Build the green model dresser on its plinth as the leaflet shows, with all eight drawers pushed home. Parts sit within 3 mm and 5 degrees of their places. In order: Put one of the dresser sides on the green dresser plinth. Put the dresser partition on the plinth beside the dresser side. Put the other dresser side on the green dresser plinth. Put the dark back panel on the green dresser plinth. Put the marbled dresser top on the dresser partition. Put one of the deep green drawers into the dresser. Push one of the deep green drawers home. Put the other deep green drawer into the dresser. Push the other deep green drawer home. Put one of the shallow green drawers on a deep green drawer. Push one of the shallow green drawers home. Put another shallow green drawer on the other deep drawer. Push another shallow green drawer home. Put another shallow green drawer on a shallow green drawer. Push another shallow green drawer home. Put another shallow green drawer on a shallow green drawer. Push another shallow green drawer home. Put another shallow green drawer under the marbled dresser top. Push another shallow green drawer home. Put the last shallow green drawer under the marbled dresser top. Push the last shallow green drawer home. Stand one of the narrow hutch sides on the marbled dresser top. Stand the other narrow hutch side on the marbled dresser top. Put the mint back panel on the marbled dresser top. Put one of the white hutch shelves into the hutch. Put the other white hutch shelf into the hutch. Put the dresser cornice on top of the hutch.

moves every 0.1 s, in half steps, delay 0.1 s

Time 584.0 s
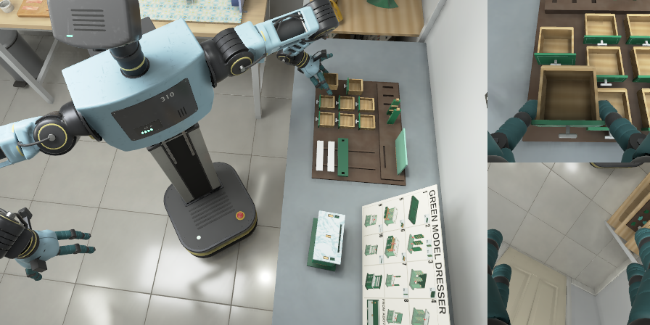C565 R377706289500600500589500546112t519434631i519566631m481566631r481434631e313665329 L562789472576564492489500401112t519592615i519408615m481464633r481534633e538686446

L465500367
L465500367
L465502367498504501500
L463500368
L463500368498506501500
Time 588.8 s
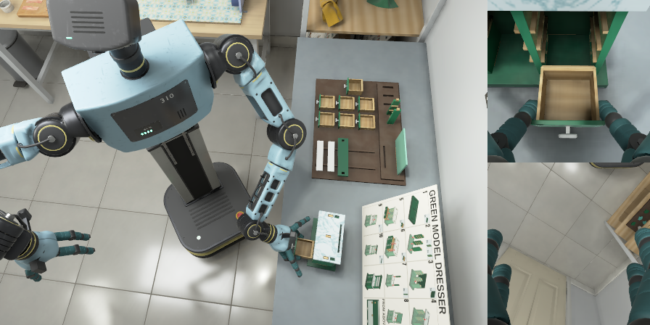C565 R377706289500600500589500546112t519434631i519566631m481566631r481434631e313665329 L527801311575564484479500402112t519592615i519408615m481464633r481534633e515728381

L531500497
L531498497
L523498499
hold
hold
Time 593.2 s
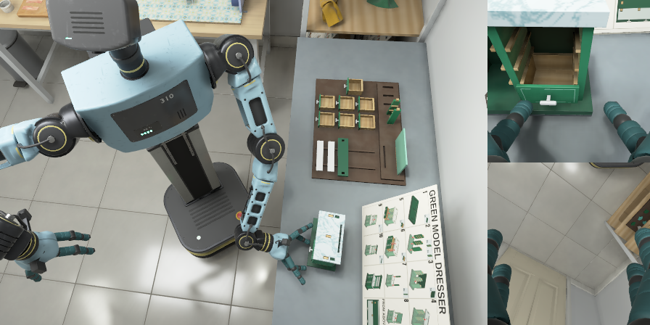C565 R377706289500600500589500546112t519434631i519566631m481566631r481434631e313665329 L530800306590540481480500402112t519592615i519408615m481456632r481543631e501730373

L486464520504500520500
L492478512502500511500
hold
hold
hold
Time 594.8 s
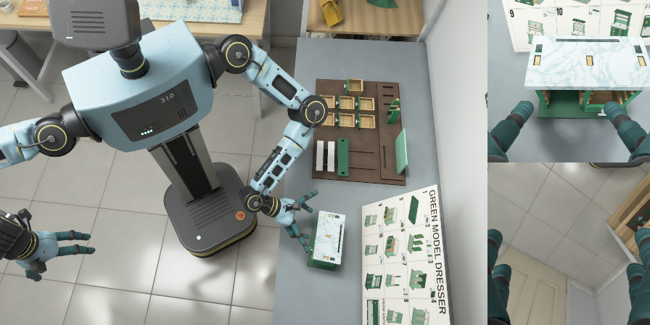C565 R377706289500600500589500546112t519434631i519566631m481566631r481434631e313665329 L534776329582554482479500402112t519592615i519408615m481457631r481543631e531720396

L549492627501496502500
L550496629501496502500
L548500630501496502500
L548500630503496503500
L547500628
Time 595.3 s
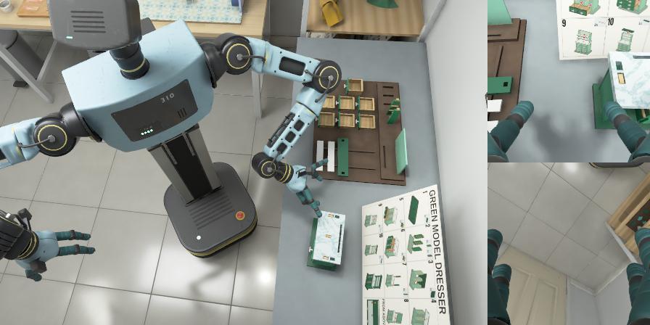C565 R377706289500600500589500546112t519434631i519566631m481566631r481434631e313665329 L544774355581556484481500402112t519592615i519408615m481457631r481543631e540709418

L547498626501496504500
L547498626
L546500627500496503500
L547500628501496502500
L546500627
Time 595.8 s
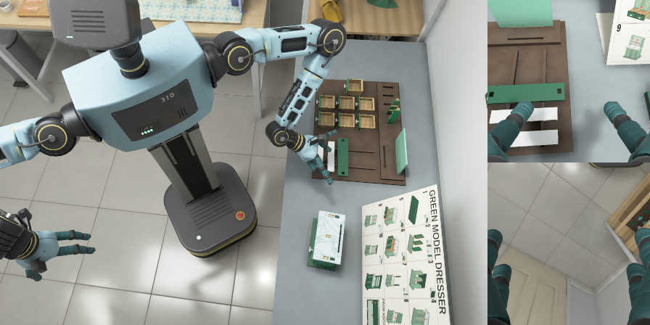C565 R377706289500600500589500546112t519434631i519566631m481566631r481434631e313665329 L554774381580558486483499402112t519592615i519408615m481457631r481543631e542691436

L547498626501498504500
L546498627501498504500
L547498628501496504500
L546502627
L546506627503496503500e483452520
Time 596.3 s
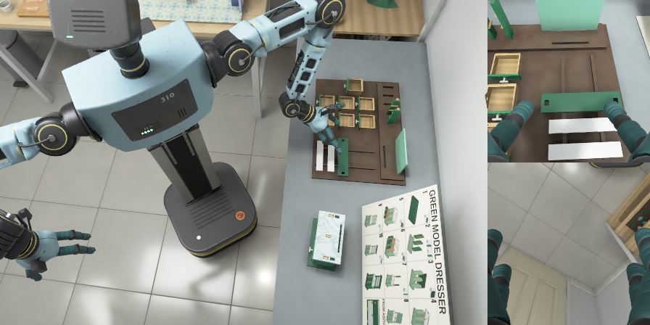C565 R377706289500600500589500546112t519434631i519566631m481566631r481434631e313665329 L564774408579560487484499401112t519592615i519408615m481457631r481543631e539673445

L547510626
L546516627501498504500
L545522625501498504500
L543526624
L545530622503496503500
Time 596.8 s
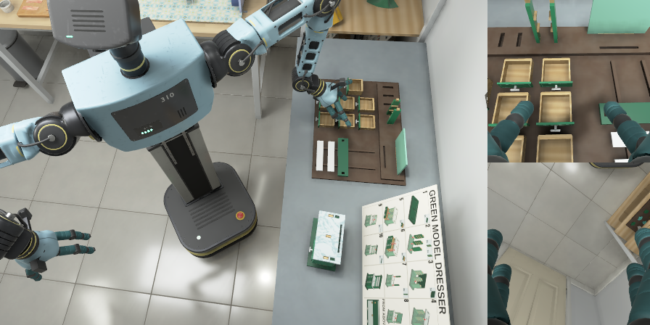C565 R377706289500600500589500546112t519434631i519566631m481566631r481434631e313665329 L574777435578562488486499401112t519592615i519408615m481457631r481543631e537667448

L545532622
L543534621503496503500
L543532621
L542532619501496504500
L541534612
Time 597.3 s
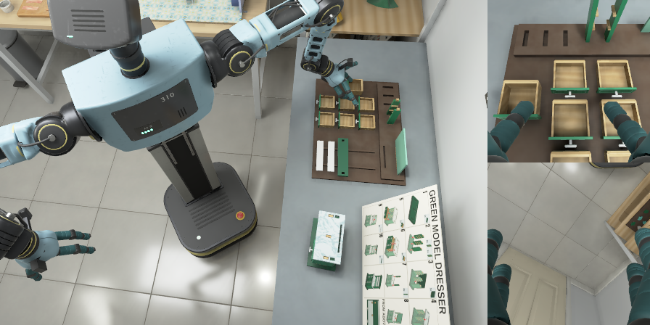C565 R377706289500600500589500546112t519434631i519566631m481566631r481434631e313665329 L584784460577563490487500401112t519592615i519408615m481457631r481543631e539675447

L529538583
L517540551
L505530522
hold
hold
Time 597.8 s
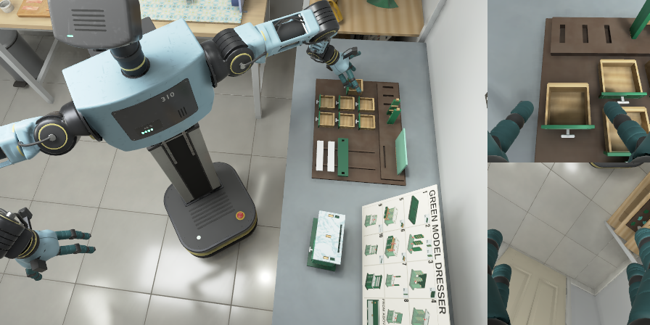C565 R377706289500600500589500546112t519434631i519566631m481566631r481434631e313665329 L591791477576565490488499401112t519592615i519408615m481457631r481543631e538690445

hold
hold
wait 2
L499500498
hold
L496500498
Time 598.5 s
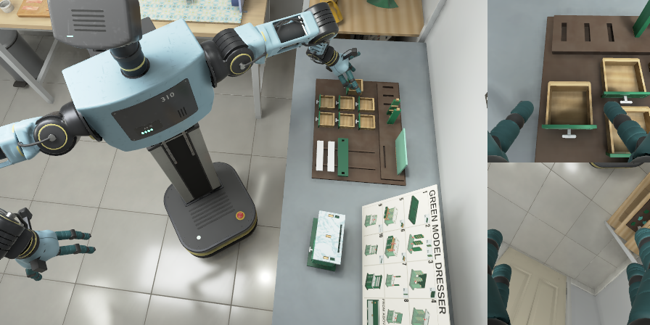C565 R377706289500600500589500546112t519434631i519566631m481566631r481434631e313665329 L590792477576564491488500401112t519592615i519408615m481457631r481543631e538691445

hold
hold
hold
L500514500
L500530500
L498544501
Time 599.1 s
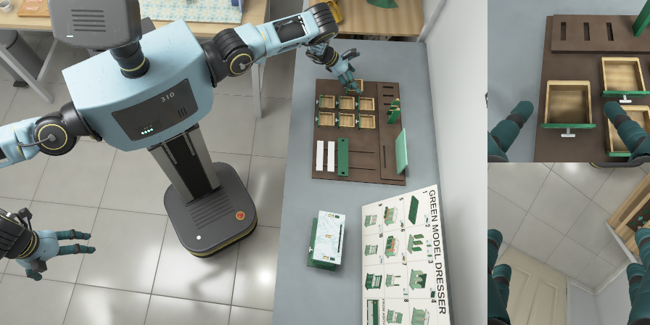C565 R377706289500600500589500546112t519434631i519566631m481566631r481434631e313665329 L590793477576564491488500401112t519592615i519408615m481457631r481543631e538691445

L498546501
L498544501
L498536501
L498524501
hold
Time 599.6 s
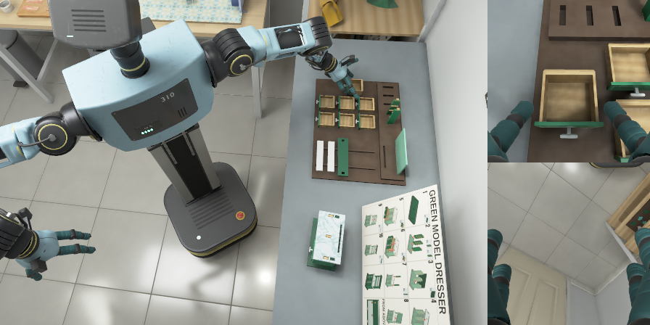C565 R377706289500600500589500546112t519434631i519566631m481566631r481434631e313665329 L590802477576564491488500401112t519592615i519408615m481457631r481543631e536702443

hold
hold
Lm500508500r500493500
Lm500515501r500485501
Lm500515501r500485501
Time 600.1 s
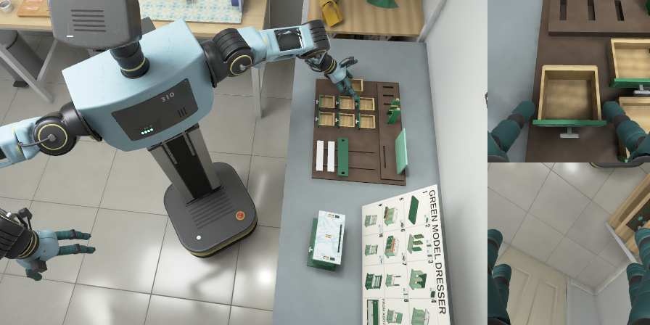C565 R377706289500600500589500546112t519434631i519566631m481566631r481434631e313665329 L590803477576564491488500401112t519592615i519408615m481461631r481540631e535704443

Lm500514500r500486500
Lm500516499r500483499
Lm500516498r500483498
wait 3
L500480500
L499458498
L495426491
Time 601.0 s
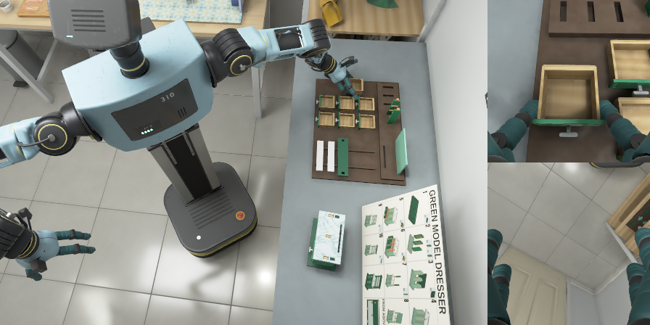C565 R377706289500600500589500546112t519434631i519566631m481566631r481434631e313665329 L590802477576564491488500401112t519592615i519408615m481465632r481535633e535703443

L488412476
L475426443500502500500
L459456409
L449484386
L444496377498504501500
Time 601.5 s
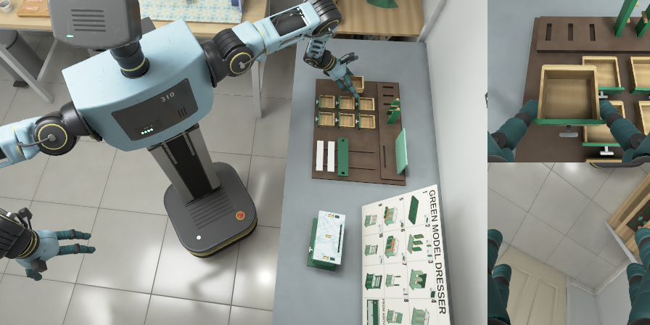C565 R377706289500600500589500546112t519434631i519566631m481566631r481434631e313665329 L586788467576564492489501401112t519592615i519408615m481465632r481535633e539683445

L443498375498506501500
L443500375
L443500375
L443500375497504500500
L443500375
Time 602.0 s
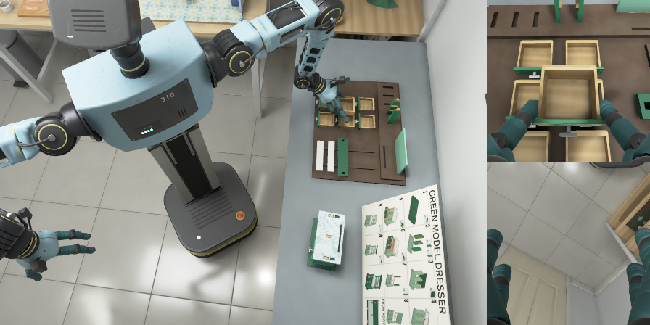C565 R377706289500600500589500546112t519434631i519566631m481566631r481434631e313665329 L574788441576565490487501401112t519592615i519408615m481465632r481535633e539677446

L443500375499504498500
L443500375500504500500
L441500376500504500500
L442498378
L442498378
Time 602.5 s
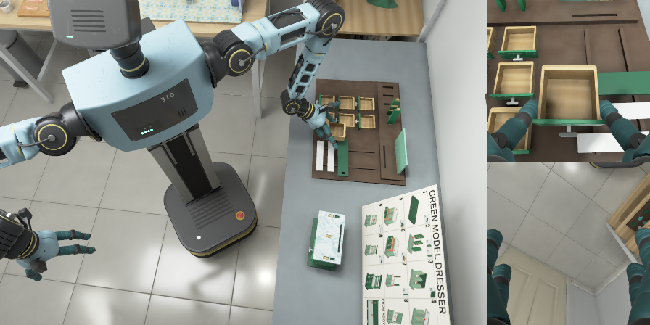C565 R377706289500600500589500546112t519434631i519566631m481566631r481434631e313665329 L562788414576564489485501401112t519592615i519408615m481465632r481535633e540682443

L444498377499504498500
L442500378
L442500378
L442500378498504501500
L442500378e497572432
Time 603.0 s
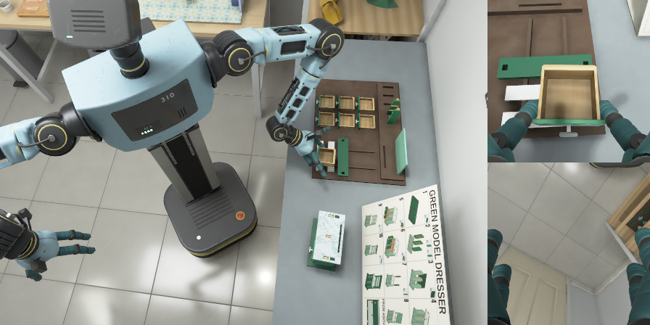C565 R377706289500600500589500546112t519434631i519566631m481566631r481434631e313665329 L550788388576564487483501401112t519592615i519408615m481465632r481535633e541695436

L444500379498504501500
L444504379
L444508379
L444514379499504498500
L442520381
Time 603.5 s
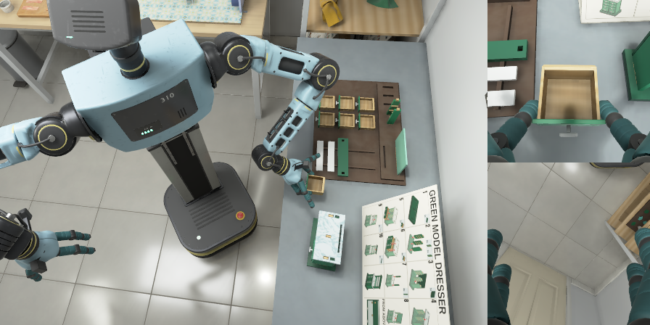C565 R377706289500600500589500546112t519434631i519566631m481566631r481434631e313665329 L538790362575564486481500402112t519592615i519408615m481465632r481535633e539711420

L444528382
L445534384498502501500
L450536387
L461536396
L490532424
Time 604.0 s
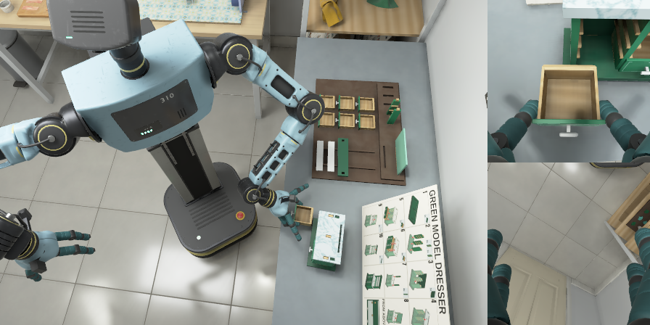C565 R377706289500600500589500546112t519434631i519566631m481566631r481434631e313665329 L526796337575564485480501402112t519592615i519408615m481465632r481535633e529725400

L517524456498502501500
L525514483
hold
L508502503498502501500
hold
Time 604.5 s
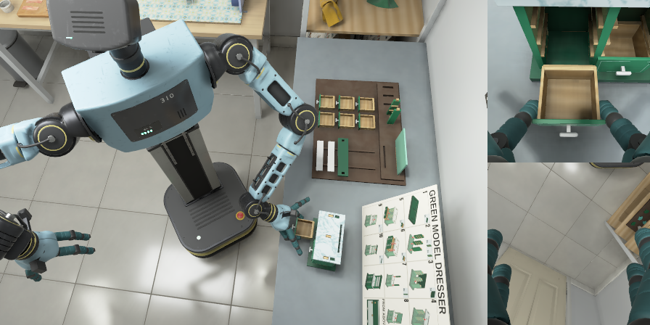C565 R377706289500600500589500546112t519434631i519566631m481566631r481434631e313665329 L528800328575564484479500402112t519592615i519408615m481465632r481535633e524727392

hold
hold
hold
hold
L501498504
hold
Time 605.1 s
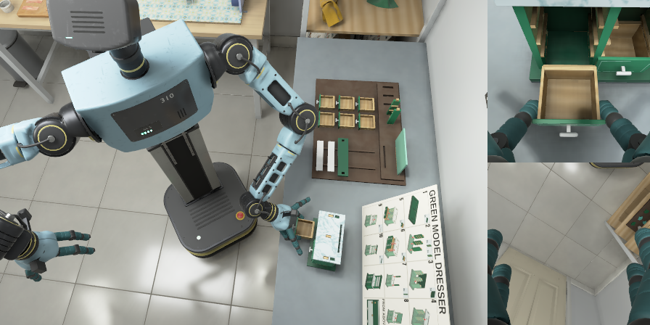C565 R377706289500600500589500546112t519434631i519566631m481566631r481434631e313665329 L528800328575564484479500402112t519592615i519408615m481465632r481535633e524727393

hold
hold
L505504503
L510506502
L517506501
L520502499
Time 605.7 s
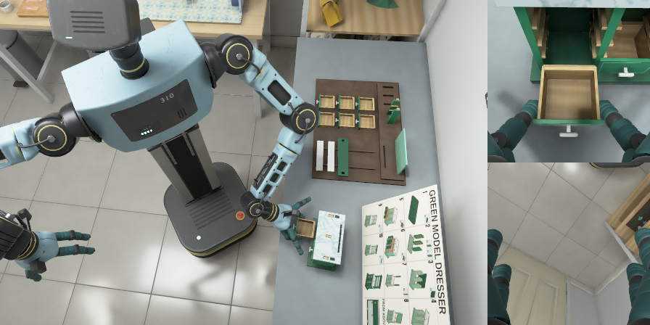C565 R377706289500600500589500546112t519434631i519566631m481566631r481434631e313665329 L529801329575564484479500402112t519592615i519408615m481465632r481535633e524727393

L524500498
L529500496
L533500495
L533500495
L524498498
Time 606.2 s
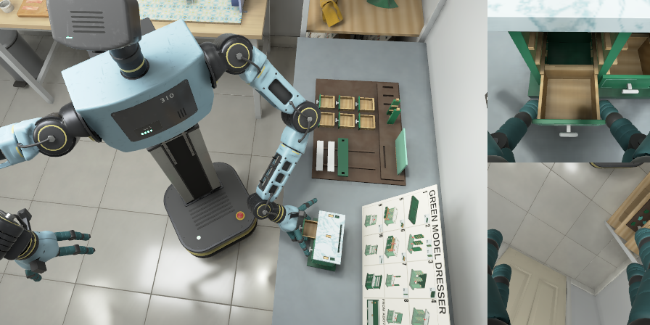C565 R377706289500600500589500546112t519434631i519566631m481566631r481434631e313665329 L535801327575564484479500402112t519592615i519408615m481465632r481535633e525726393

hold
hold
hold
hold
Lm500489500r500509500
Lm500482499r500514500
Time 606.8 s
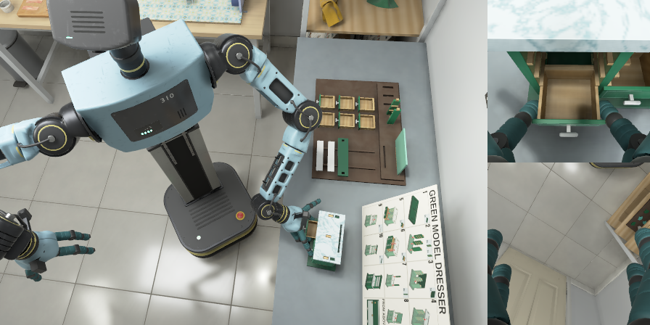C565 R377706289500600500589500546112t519434631i519566631m481566631r481434631e313665329 L537801327575564484479500402112t519592615i519408615m481465633r481535633e526725393

Lm500480498r500518499
Lm500492499r500507499
Lm500503499r500498499
Lm500508500r500494499
Lm500507500r500495499
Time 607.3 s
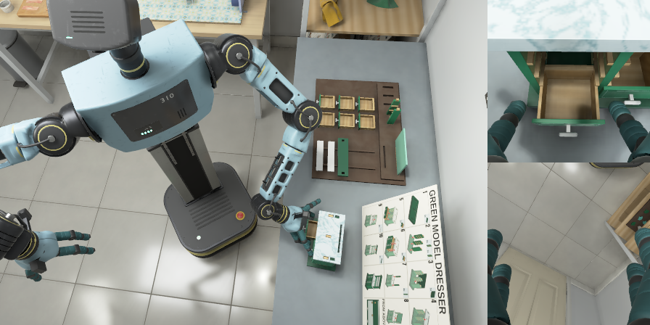C565 R377706289500600500589500546112t519434631i519566631m481566631r481434631e313665329 L537801327575564484479500402112t519592615i519408615m481451631r481547632e526725393

hold
hold
hold
L485500505499500493500
L470502508497500484500
L457504511496500477500
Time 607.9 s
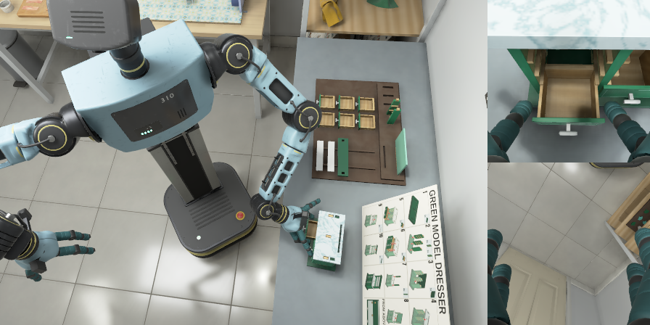C565 R377706289500600500589500546112t519434631i519566631m481566631r481434631e313665329 L536801327576563484479500402112t519592615i519408615m481456631r481543631e526725393

L454502514495500473500
L460500518494500471500
L473500526494500471500
L488502532493500474500
L499502533495500475500
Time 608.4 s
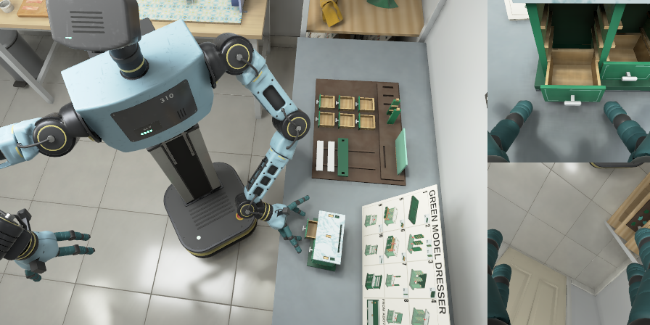C565 R377706289500600500589500546112t519434631i519566631m481566631r481434631e313665329 L528801331587546481479500402112t519592615i519408615m481456631r481543631e518730390

L511502525496500480500
L519500513497500484500
L528500502
L531500497499500496500
L537500494
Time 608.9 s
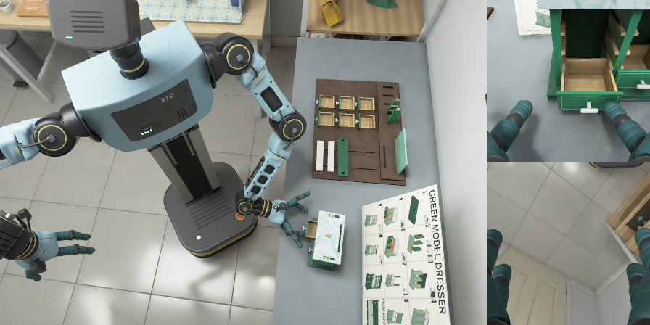C565 R377706289500600500589500546112t519434631i519566631m481566631r481434631e313665329 L531801334592535480479501402112t519592615i519408615m481456631r481543631e516732391

L536500496
L531500497
L526500499
L517498498
L513498500
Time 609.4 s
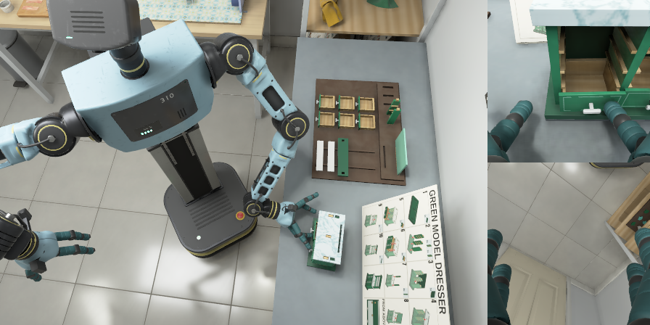C565 R377706289500600500589500546112t519434631i519566631m481566631r481434631e313665329 L538802332592534480479501402112t519592615i519408615m481456631r481543631e518731391

hold
hold
hold
hold
L489496502500498506500
L474490504502498511500
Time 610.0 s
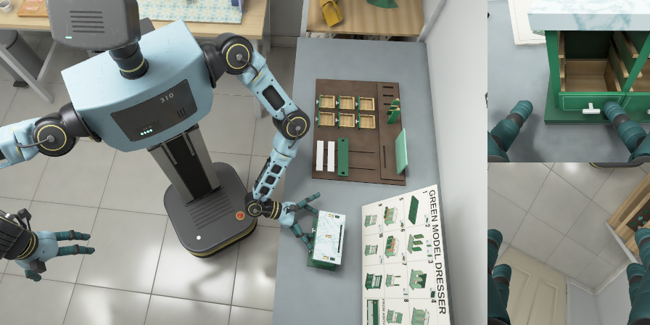C565 R377706289500600500589500546112t519434631i519566631m481566631r481434631e313665329 L539801332592535480478501402112t519592615i519408615m481456631r481543631e519731391

L463476500505498522500
L465462496505500527500
L472460492505500527500
L481466493503500521500
L489480496503500513500
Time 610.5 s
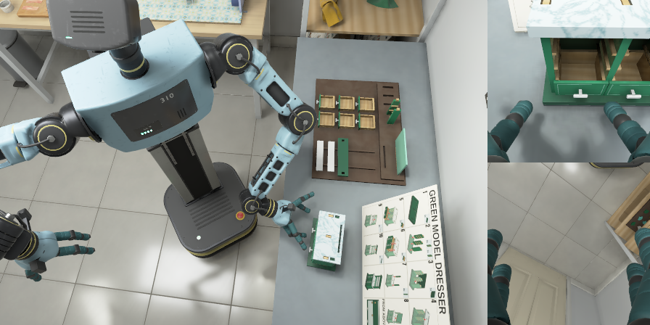C565 R377706289500600500589500546112t519434631i519566631m481566631r481434631e313665329 L532796331585550482479500402112t519592615i519408615m481456631r481543631e523728393

hold
hold
hold
L505498525
L512496551
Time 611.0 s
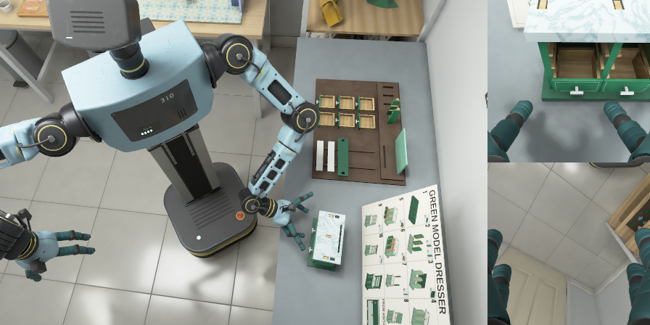C565 R377706289500600500589500546112t519434631i519566631m481566631r481434631e313665329 L531794331583553482479500402112t519592615i519408615m481456631r481543631e525726394

L521492585500498503500
L526492610
L529490626501496504500
L531490631
L531490631501496504500
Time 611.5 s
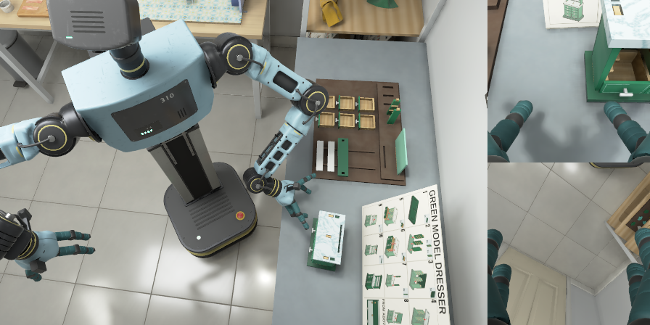C565 R377706289500600500589500546112t519434631i519566631m481566631r481434631e313665329 L535793350582555483480500402112t519592615i519408615m481456631r481543631e532722406

L530492633
L530494633501496504500
L530496633
L530496633503494503500
L531496631
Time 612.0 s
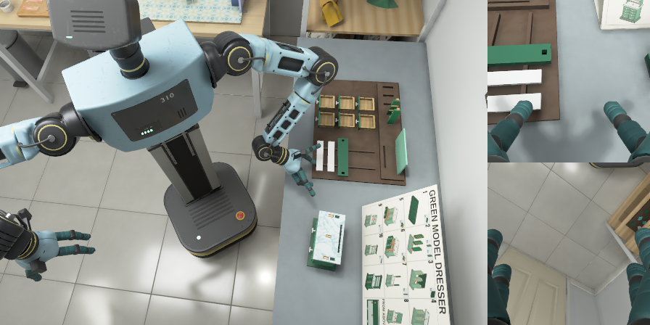C565 R377706289500600500589500546112t519434631i519566631m481566631r481434631e313665329 L542791378580558485481500402112t519592615i519408615m481456631r481543631e539710424

L530498630501496504500
L530498630501496504500
L530498633
L530498633501496504500
L528498634
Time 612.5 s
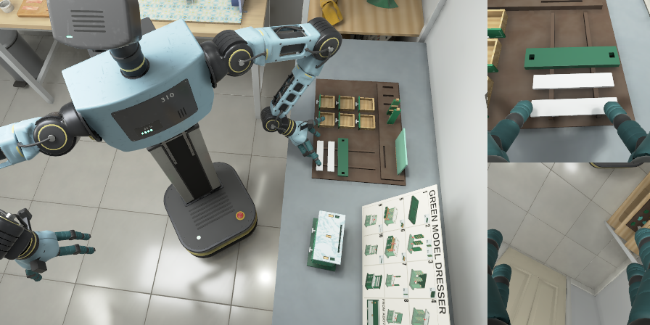C565 R377706289500600500589500546112t519434631i519566631m481566631r481434631e313665329 L548791406579560487484500401112t519592615i519408615m481456631r481543631e540697437

L527498632501496504500
L528498631
L528498631501496504500
L530498630
L528498631501496504500
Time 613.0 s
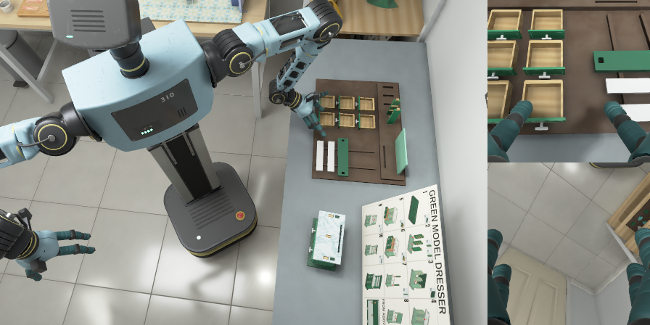C565 R377706289500600500589500546112t519434631i519566631m481566631r481434631e313665329 L555791433578562489486499401112t519592615i519408615m481456631r481543631e540686443

L528498631503496503500
L526502623501496504500
L521514592
L513526558503498503500
L504524526
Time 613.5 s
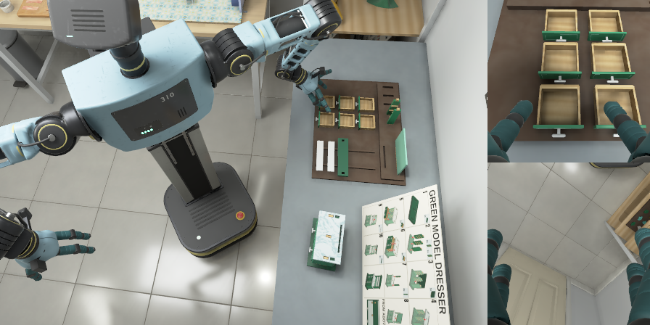C565 R377706289500600500589500546112t519434631i519566631m481566631r481434631e313665329 L560792458576564490488499401112t519592615i519408615m481456631r481543631e539685445

hold
hold
hold
hold
hold
